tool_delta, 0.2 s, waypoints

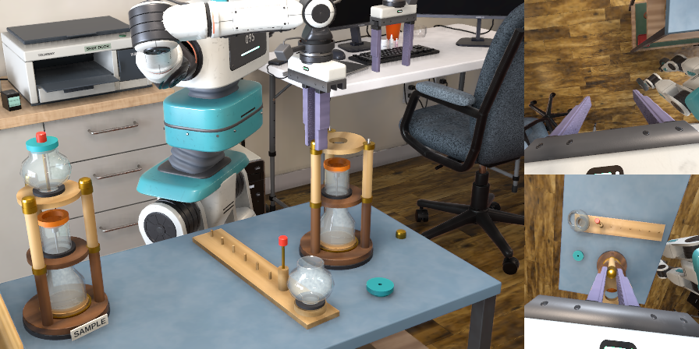R 96 506 1379, 0 100 0, -53 0 85, 23. L 352 521 2034, 0 100 1, -85 0 -53, 100. Base. Camera 779, -1 39 92, 100 2 0

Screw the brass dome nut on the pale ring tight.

R500500500500500506510 L500500500500501501500 B500500500
